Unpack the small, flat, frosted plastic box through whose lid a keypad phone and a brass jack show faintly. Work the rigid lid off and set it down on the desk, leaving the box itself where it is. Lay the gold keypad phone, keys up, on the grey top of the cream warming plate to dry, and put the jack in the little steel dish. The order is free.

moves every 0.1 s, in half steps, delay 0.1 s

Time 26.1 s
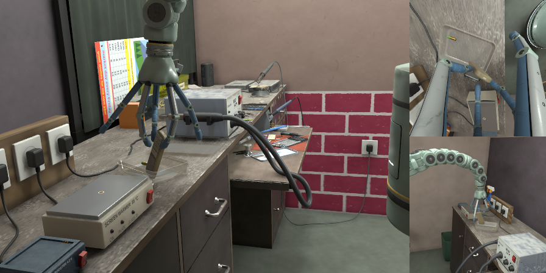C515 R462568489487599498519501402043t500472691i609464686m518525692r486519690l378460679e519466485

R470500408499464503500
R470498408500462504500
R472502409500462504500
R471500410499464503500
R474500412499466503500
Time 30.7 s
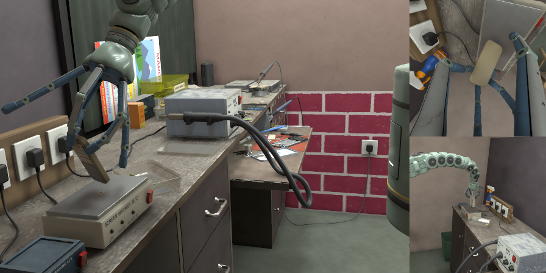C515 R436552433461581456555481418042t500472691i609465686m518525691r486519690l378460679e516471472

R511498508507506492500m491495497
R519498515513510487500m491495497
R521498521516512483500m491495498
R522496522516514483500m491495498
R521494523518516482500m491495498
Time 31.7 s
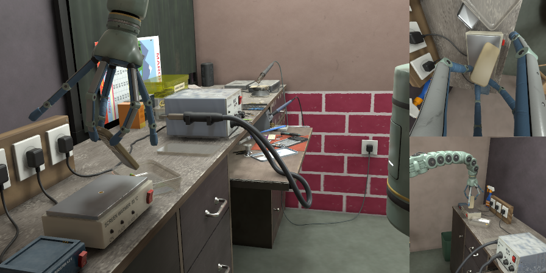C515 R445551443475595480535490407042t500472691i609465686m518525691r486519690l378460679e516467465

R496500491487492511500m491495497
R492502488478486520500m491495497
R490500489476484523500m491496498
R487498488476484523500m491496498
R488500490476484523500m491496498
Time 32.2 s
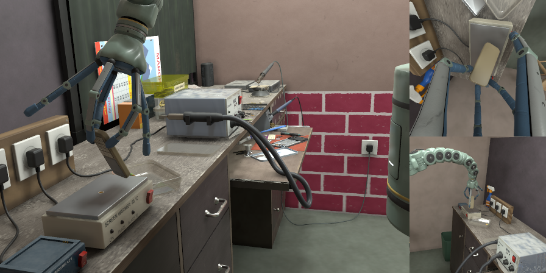C515 R443551439466587465546483413042t500472691i609465686m518524691r486519690l378460679e518464470

R488504490476484523500m491495498
R487502488474486524500m491495498
R489504487475486521500m491495498
R487502488477486521500m491495498
R488502490481486521500m491495498e496550520
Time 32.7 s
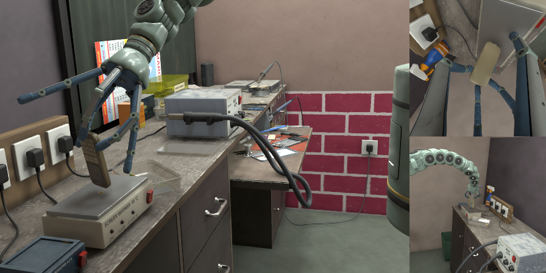C515 R439551435456568442561475425042t500472691i609465686m518525691r486519690l378460679e519469480

R493500495488492513500m491495498e501536506
Rm491495497e505516497
R501502502m491495497
R503502496500500500500m491495497
Rm491496498
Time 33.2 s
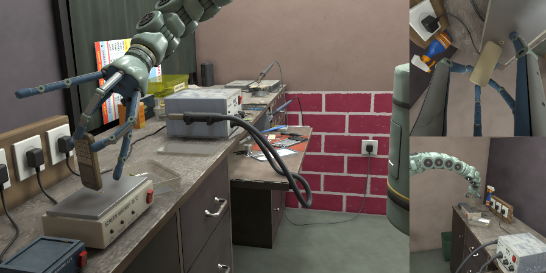C515 R438551434454560435567475430042t500472691i609465686m518524691r486519690l378460679e519477482

Rm491496498
R499500498m491496498
R494502492500502500500m491496498
R488502484500504500500m491496498
R485504479502504499500m491496498
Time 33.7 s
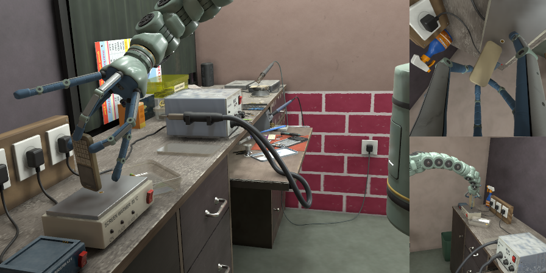C515 R437551432454560435566474429042t500472691i609465686m518525691r486519690l378460679e519477482

R485502479502506499500m491496498
R486502480500506500500m491496498
R489502483501504502500m491496498
R497504495502502499500m491496498
R504504504m491496498
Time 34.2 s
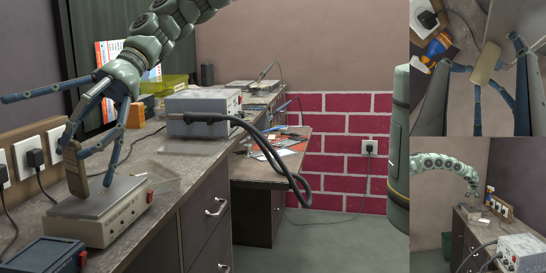C515 R434552428451561437563475427042t500472691i609465686m518525691r486519690l378460679e517478476

R509506513502500499500m491496498
R512506514504500498500m491496498
R512504514m491496498
R512504514503500496500m491496498
R512504516503500496500m491496498
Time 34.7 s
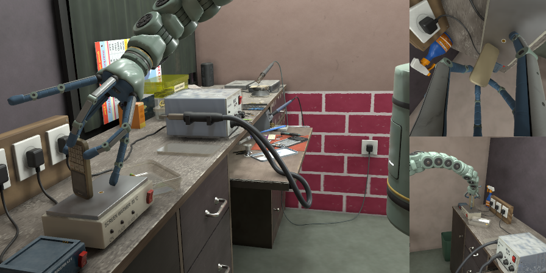C515 R436553431452563439562476426042t500472691i609465686m518525691r486519690l378460679e518476478

R512504516504500498500m491496498
R512504516504500496500m491495498
R512504516508498494500m491495498
R510504515508498494500m491495498
R510504515506498495500m491496498
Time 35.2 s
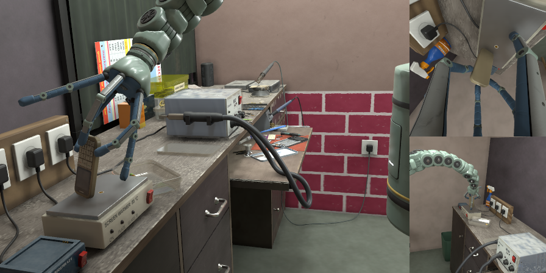C515 R440553435454567441562477425042t500472691i609465686m518525691r486519690l378460679e520473480

R505504511504500496500m491496498
Rm491495498
Rm491495498
Rm491495498
R500502500m491495498
R505506506504498498500m491495498
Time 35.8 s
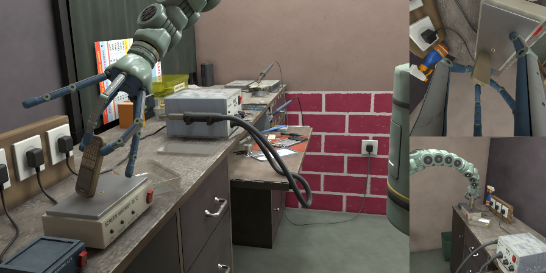C515 R441554437456570443562477425042t500472691i609465686m518525691r486519690l378460679e520471481

R509510513508498494500m491495498
R512512516510498493500m491495498
R512516516510498493500m491495498
R513518518509498491500m491496498
R511522517511496490500m491495498
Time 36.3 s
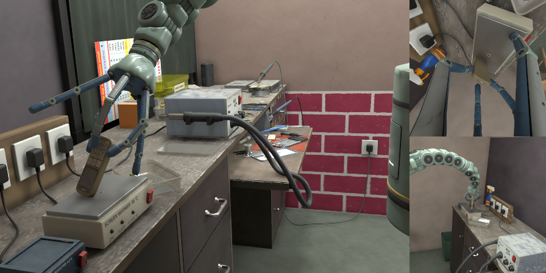C515 R443555440459574447562479424042t500472691i609465686m518525691r486519690l378460679e520470481

R510524515512494492500m491495498
R509524518512494492500m491495498
R506526517512494492500m491495498
R503528514510492493500m491495497
R502528513510492493500m491495497
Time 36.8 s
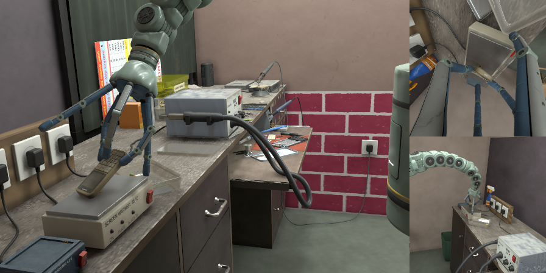C515 R447563446468583453564482425042t500472691i609465686m518525691r486519690l378460679e517472480

R502530513508494494500m491495498
R499524507507494496500m491496498
R501524506505494497500m491496498
R499522503505496497500m491495498
R497520504504496498500m491495498
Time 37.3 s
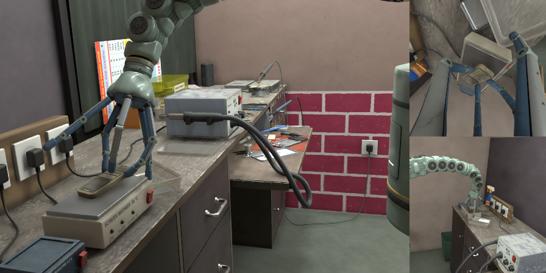C515 R447570449475587458568484428042t500472691i609465686m518525691r486519690l378460679e514479480

R496516502504498500500m491495498
R499514503502498499500m491495498
R500510500502498499500m491496498
Rm491496498
Rt501505499m491496498
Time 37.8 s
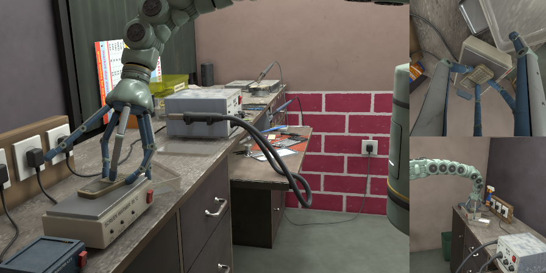C515 R447574449477589459569485429042t500473691i609465686m518525691r486519690l378460679e513484479

Rm491496498
Rt500504499m493497499
R502504499t500501500m498499500
R502502499t500499500m500501500
Rt500499500m501501500r499501500
R500498500t500498500m501502500r498502500
R500480500t500498500m502502500r498503500
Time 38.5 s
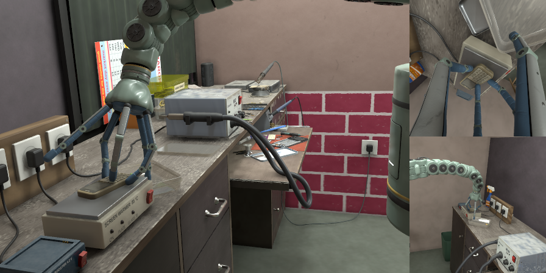C515 R447574449477589460569486429044t500471691i609465686m518525691r486519690l378460679e513483479

R501460502499502498500
R503446505501512493500t500493500i511496494m504506500r494508501l494498495
R503446510503524487500t500487500i518494488m507510500r491513501l492497494
R503460514502532486500t500483500i519494487m510514500r488516501l489496491
R505480520502534486500t500482500i517495487m511515500r488516501l490497492
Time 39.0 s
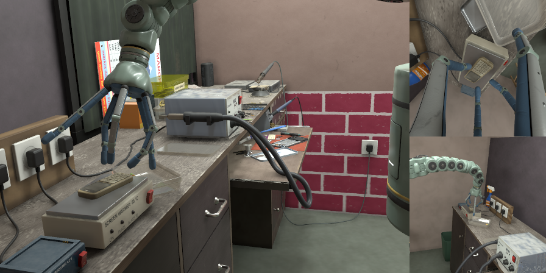C515 R448564450478590462562483423062t500462691i619461681m523532691r480528690l375459677e514476478

R506492526502534486500t500483500i511496491m511515500r489516501l493498493
R508496530503534487500t500483500i507498494m510514500r489515500l495498495
R507502532504534487500t500483500m510514500r489515500
R509504531504534485500i502499498m506508500l495498495
R508506530504534485500l495498495
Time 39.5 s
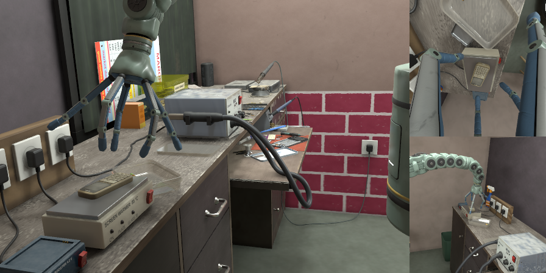C515 R449561458479593471532479408121t500434692i637456667m540555691r461553692l367457670e515471478

R509504531503534487500
R506504530503536487500
R505504533504536487500l495498495
R504506531504534487500
R507510528503534487500
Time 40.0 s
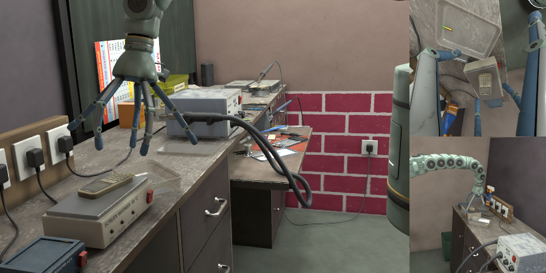C515 R452563467483596480498479402132t500428692i638455665m543559691r458558692l365456669e515472478

R509514527504536489500
R505510524505536493500
R505510524505536493500
R505512524506536495500
R505514524506538495500
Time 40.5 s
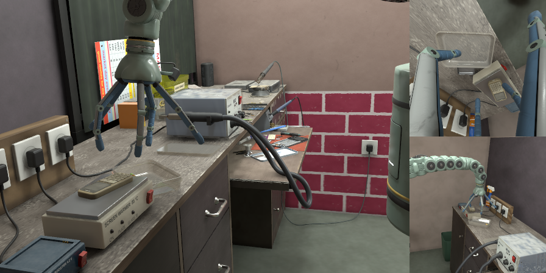C515 R453565474486598487468483407132t500428692i638455665m543559691r458558692l364456668e514475477

R506512521506538495500
R506514521508536494500
R505514520506536495500e496524484
R504514522506536495500
R504514522506536495500
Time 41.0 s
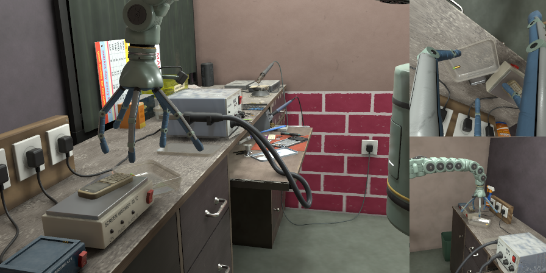C515 R455569481489599498435491425132t500428692i638455665m543559691r458558692l364456668e514478474

R506514521506536495500
R505514520506532495500
R503508510504518498500
hold
R500498500500500500500
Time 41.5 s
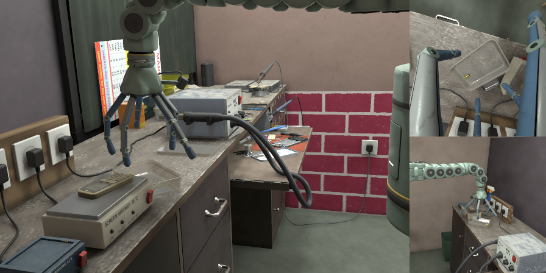C515 R457573487493600505416497446132t500428692i638455665m543559691r458558692l364456668e512486472

hold
hold
R495516503501500502500
R489532505502500504500
R491542504502500504500
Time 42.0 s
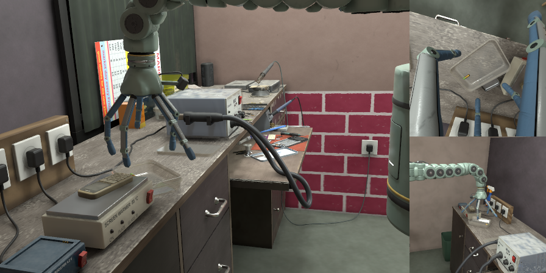C515 R457573487493600505416497446132t500428692i638455665m543559691r458558692l364456668e512487473

R495540503502500504500
R498538501
R498534501
R500526500
R503522501t500503500m498498500r501498500l498499498
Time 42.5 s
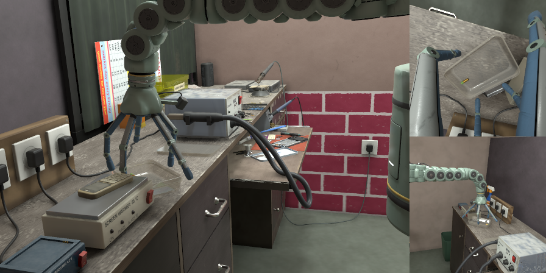C515 R455583488491599507416496446132t500428692i638455665m543559691r458558692l364456668e511494473

R502512499t500505500m497496500r503496500
R500506500
Ri499500501l499500499
Rt500503500i493502506m498497500r502498500l502501502
Ri491503507r502498500l504501504
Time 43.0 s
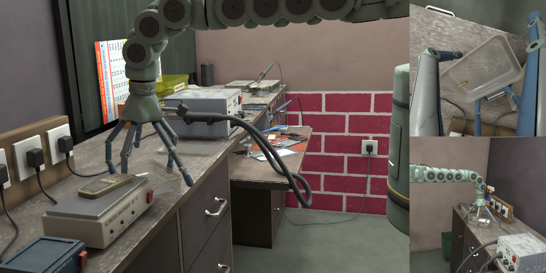C515 R455587488491599507416496446123t500433692i638455666m540555691r460555692l364456668e511496473

Rt500503500i491503507m498497500r502497500l504501504
Rt500499500i506498495l495499495
Rm497496500r503496500l494498494
Rt500498500m497496500
Rm497496500r503496500
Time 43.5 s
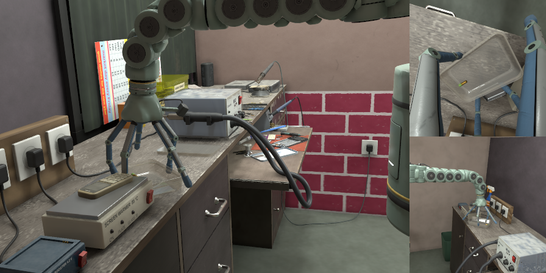C515 R455587488491599507416496446118t500434692i636456667m538552691r462552691l367457670e511496473

Rm497496500r500501500
Rm497496500
Rt500505500m499499500r501498500
Rt500508500i495502504m498497500r503496500l498499498
Ri491503508l501500501
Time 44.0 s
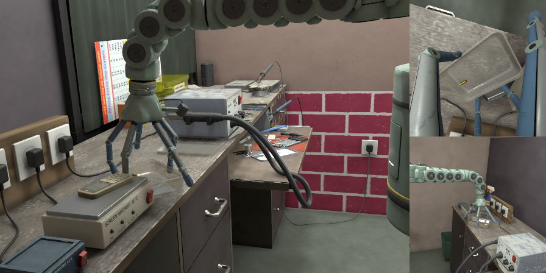C515 R455587488491599507416496446115t500432691i638455666m536549691r463551692l366457670e511496473

Ri491503507m497496500r503496500l502501502
Ri492503506l502501502
Ri493502505l502501502
Rt500507500i495502504
hold
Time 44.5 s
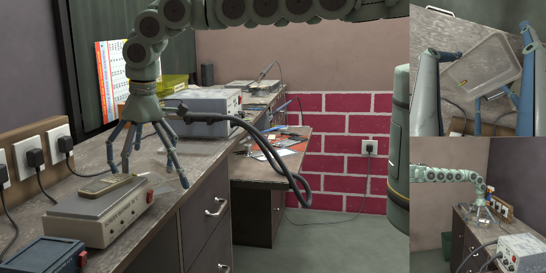C515 R455587488491599507416496446114t500433691i625459676m536549691r464550692l369457673e511496473

R502500504
R502500508500496500500
R501500515500490500500
R503500523500486500500
R504500531500484500500
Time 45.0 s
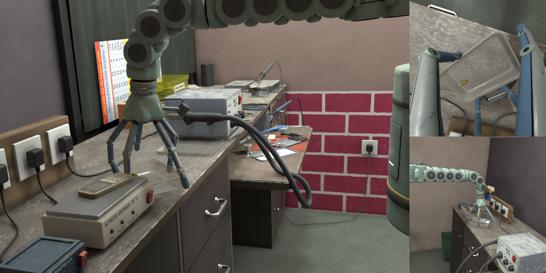C515 R455587489491599506418496443114t500433691i622460678m536549691r464550692l370458673e512495474

R504500536501482502500e504494527
R504500538500478500500e505494529
R507498541500476500500e504492534
R507498546500474500500e505492538
R510502547500472500500
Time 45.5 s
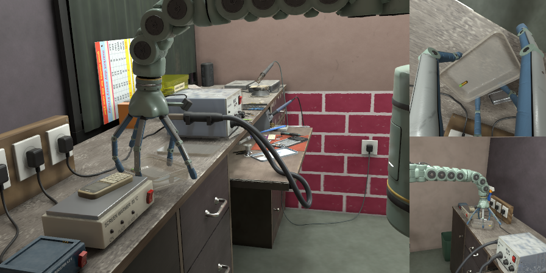C515 R456587499489599505430496429114t500433691i622460678m536549691r464550692l370458673e513493482

R506498548500472500500
R506502548500474500500
R505498547500474500500i499500501m497495500r504497500l501500501
R508498543500474500500r504497500
R508500538500476500500r504497500
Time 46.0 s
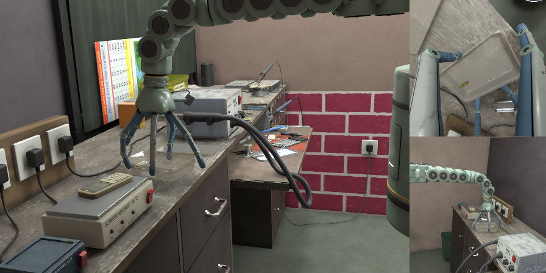C515 R458587510489599502447496415114t500434691i622460678m536549691r464550692l370458673e514493492

R506500535500480500500r504497500
R505500533500482500500r504497500
R504500527500486500500r504497500
R502500517500490500500r504497500
R501500511500494500500r504497500
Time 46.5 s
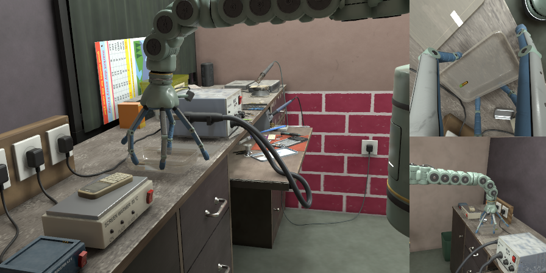C515 R460587520489599500466496406114t500433691i621461679m536549691r464550692l372459675e515495501

R503502505r504498500
Rr504498500
Rr504498500
Rr504498500
Rt500505500m497497500r503498500
Rt500502500m499499500r501499500l499500500
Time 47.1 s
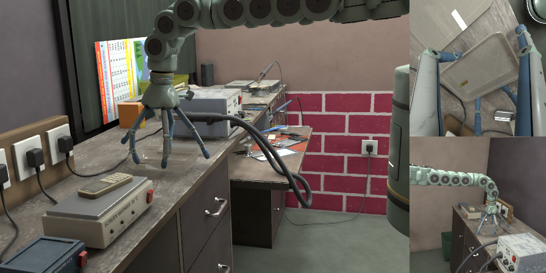C515 R461587522489599500469496405114t500433691i621461679m536549691r464550692l372459675e516496502

Rt500499500m500501500r500501500
Rt500499500m501501500r499501500
Rt500498500m501502500r499502500
Rt500498500m502502500r498503500
Rt500495500i503499498m504506500r496505500l498499499
Rt500497500i510497493m505507500r496506500l494498495
Rt500499500i513496490l493498494
Ri511497491l494498494
Rt500501500i506498494l495498495
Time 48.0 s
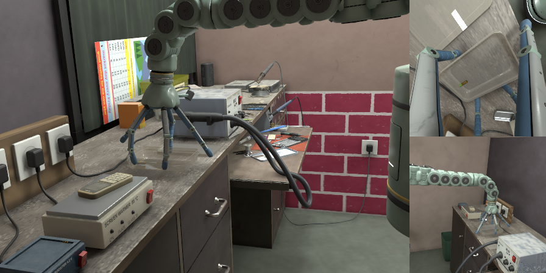C515 R461587522489599500469496405130t500428691i631457672m541557691r459557692l368457671e516496502

Ri505498495l496499496
R500496500i505498495
R500476500i505498495l495498495
R499456498498500501500t500503500m498498500r501498500
R496442493493506504500t500509500m495493500r505494500
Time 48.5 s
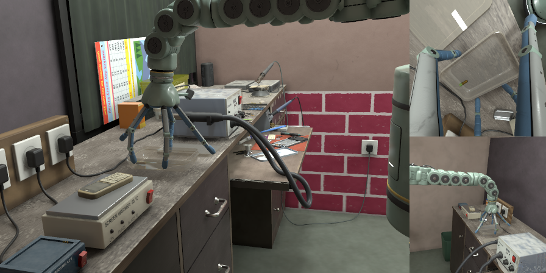C515 R461586522489599500469496405130t500429691i635456669m542558691r458557692l367457670e516494502

R493438486488512504500t500512500m493490500r507491500
R490450476487512504500t500509500m493490500r507491500
R487472469488512504500t500505500m493490500r507490500
R483486466488510504500t500503500m493490500r507490500
R480492465491508504500t500505500m493490500r507490500
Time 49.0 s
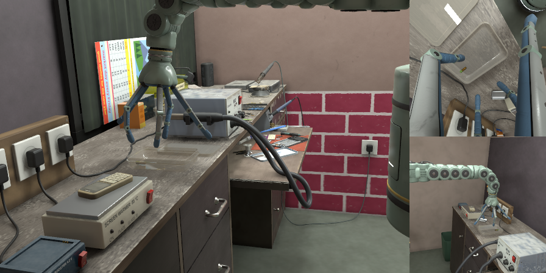C515 R458572516485599492461487409102t500441691i635456669m533545691r466546692l366456670e517485503

R483496466491510504500t500507500m493490500r507490500
R483496462491510504500t500511500m493490500r507490500
R482496464490510503500t500512500m493490500r507490500
R483496462490508503500t500512500m493490500r507490500
R483498462489508505500t500511500m493490500r507490500
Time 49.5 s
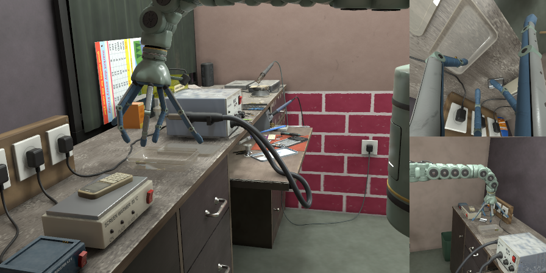C515 R453571506481597485454478414068t500454691i635456669m522530691r478530692l366456670e516484500

R483496462489510505500t500512500m493490500r507490500
R483498462490510503500t500512500m493490500r507490500
R479498463491510504500t500512500m493490500r507490500
R482500464491510504500t500512500m497496500r503495500
R483502466489510505500t500512500m497496500r503495500
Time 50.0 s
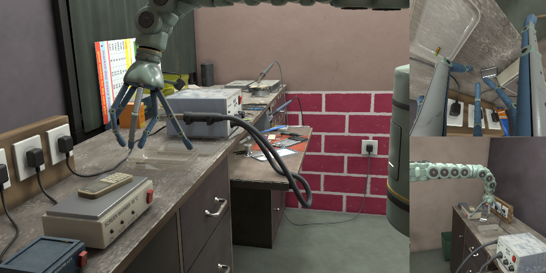C515 R448570496476595479447469421030t500474691i635456669m510514692r489515692l366456670e516484497

R483504466491508504500t500501499r501498499
R487508469490508503500t500502498i501500499m496494498r504494498l498499498
R487510469490508503500t500502500i503499496m499499500r501499500l496499496
R487514473493508504500t500502501
R488514472493508504500t500502501r499501501
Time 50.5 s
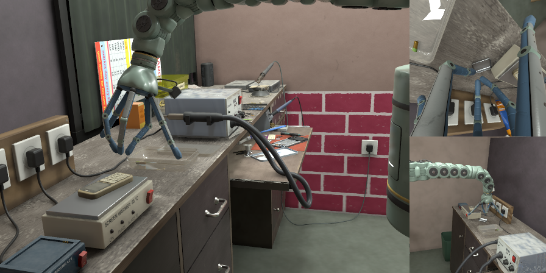C515 R444571487471592473442460429013t500483690i633457670m506508691r494509691l366457670e515485495

R491514473493508504500t500504500
R489514479493508504500t500504499i505498495m498497499r502497499l497499497
R490512480495506503500t500501500i507498494m500501500r500501500l495498495
R494510487t500501501
Ri505498495
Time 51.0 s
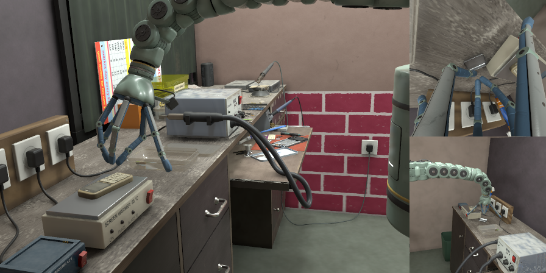C515 R440575480467589469439455435010t500487691i632457671m506508691r494509691l367457670e515487493

Ri503499497l495498495
hold
Ri504499496
hold
R500502500
R498516496i504499496
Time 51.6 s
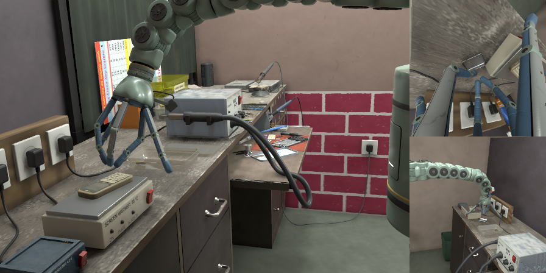C515 R440575479466589469439454435012t500488692i635456668m507510691r492510691l364456668e514487492

R496534496
R493542495
R494540496
R498534496
R499526498
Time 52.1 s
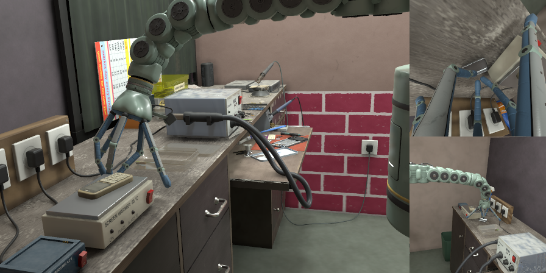C515 R439583478467589469439455435013t500488692i635456668m507510691r492510691l364456668e513495492

R500522500
R503522501
R510514506505500497500
R516506510511498495500
R521502510513498494500t500499500
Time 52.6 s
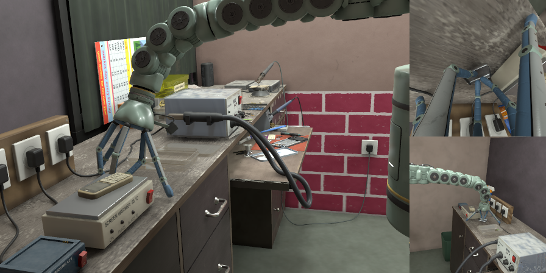C515 R440589479467590471438457434012t500489691i635456668m507510691r492510691l364456668e513499491

R521500512513498494500t500498500e503482479
R520498513513498491500t500496501e498490479
R520502513513498491500
R519502515512498492500
R520498513511496490500
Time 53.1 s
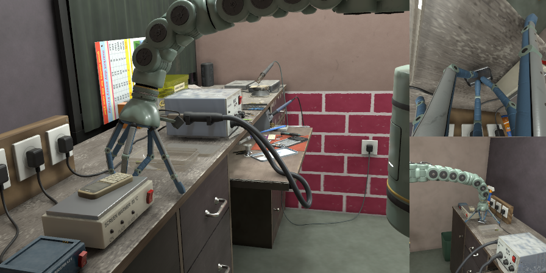C515 R446589482473594480437467429011t500491690i635456668m507510691r492510691l364456668e513494487

R520502513513496489500t500498501
R520502513513498489500
R519502511510498488500t500497501
R517502512508498489500
R511502508
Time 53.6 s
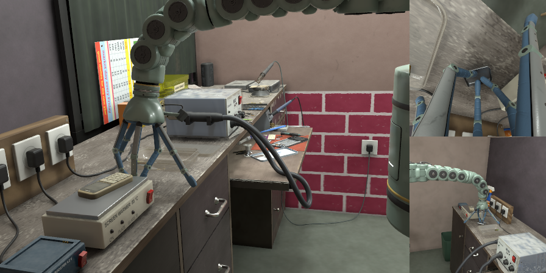C515 R452589487483598490437481425012t500489691i635456668m507510691r492510691l364456668e512493484

hold
hold
hold
R499484498t500497501r500499500
R496466497500498500500
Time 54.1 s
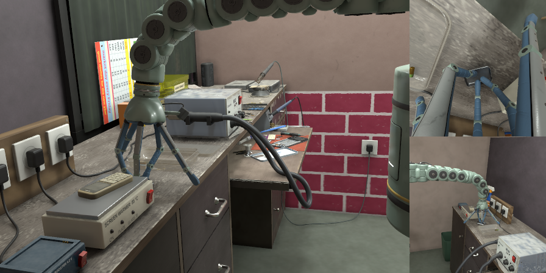C515 R453589487485598491437483424013t500487691i635456668m507510692r492510691l364456668e512493484

R496454497503492501500t500501500
R500456500506486504500t500500499m501501500r499501500
R500462500510478506500
R500468500513470507500t500499500
R503480505514466506500
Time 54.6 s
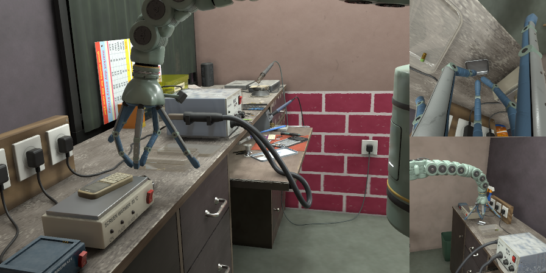C515 R452578487483598494448486416015t500486691i635456668m508511692r492511691l364456668e514483483

R502480513515466508500
R505488520515466508500
R504492527515466508500
R505494533515464508500
R507496537515464508500
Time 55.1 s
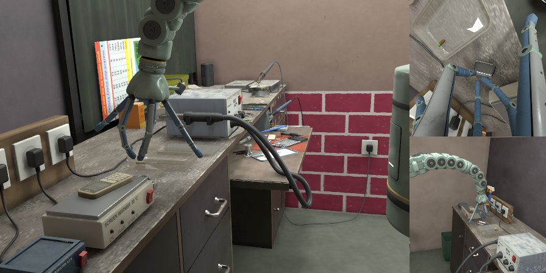C515 R453575492476597501478496403016t500485692i635456668m508511692r492511691l364456668e517474483

R507500537513466509500
R507498537513466509500
R506500535515466508500
R506502535515466508500
R508502530516468505500
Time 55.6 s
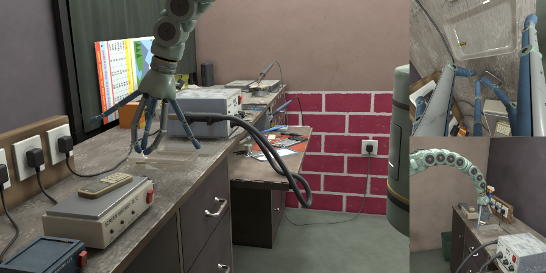C515 R454574502467594505510509401016t500485692i635456668m508511692r492511691l364456668e521470489

R507500528518468505500
R503498523521468505500
R504500522522468505500
R504500522521468503500
R504502522521470503500
